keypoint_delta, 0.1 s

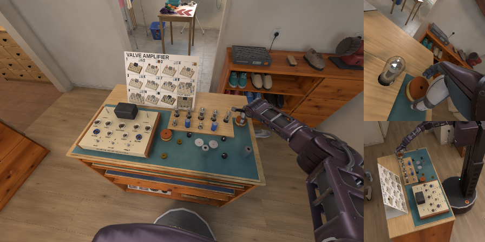R 321 565 469, 0 100 -1, 40 1 92, 65, tips 13 1 104, 20 78 105, 5 79 105, -9 34 56, -18 33 50. Base. Head 16 51. Camera 616, 0 78 63, 100 0 0

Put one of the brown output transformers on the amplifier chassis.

R500510500502500504499500496t499500500i500499500m500499500r500500500l500500500
